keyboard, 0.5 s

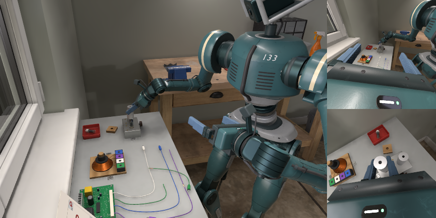R -173 609 1137, -73 68 6, 9 0 100, 29. L 131 355 601, -45 8 89, 88 23 43, 110. Base. Camera 757, 0 47 88, 100 0 0

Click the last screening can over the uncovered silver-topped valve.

R> f42 x8
